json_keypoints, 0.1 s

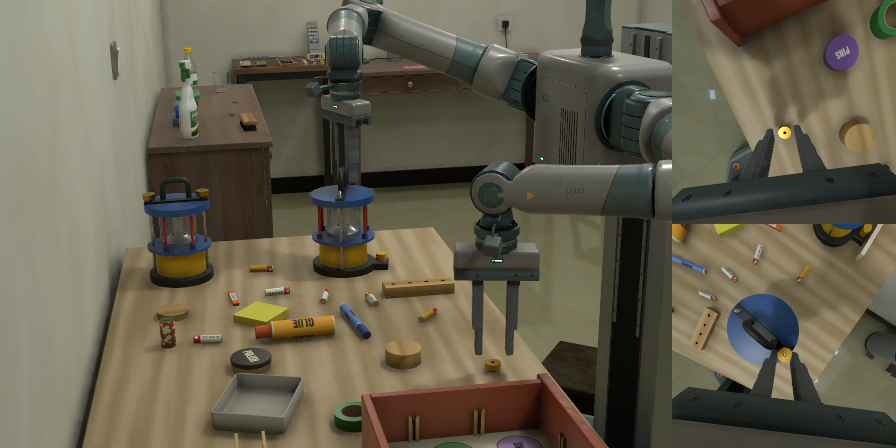R 537 -162 184, 0 0 -100, 23 -97 0, 24. L 487 453 48, 0 0 -100, 93 -37 0, 36. Base. Camera 1108 1728 688, -26 -92 -30, -96 28 -3
{"right": {"points": [536.9, -162.0, 304.3, 531.7, -140.9, 184.3, 541.8, -183.3, 184.3]}, "left": {"points": [486.7, 453.6, 167.6, 512.8, 442.9, 47.6, 460.2, 463.5, 47.6]}, "base": [0.0, 0.0, 0.000]}

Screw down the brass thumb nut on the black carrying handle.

{"right": {"points": [537.6, -162.7, 304.6, 524.1, -136.9, 184.6, 550.5, -189.1, 184.7]}, "left": {"points": [486.6, 453.5, 167.7, 512.8, 442.7, 47.7, 460.2, 463.4, 47.7]}, "base": [0.0, 0.1, 0.000]}
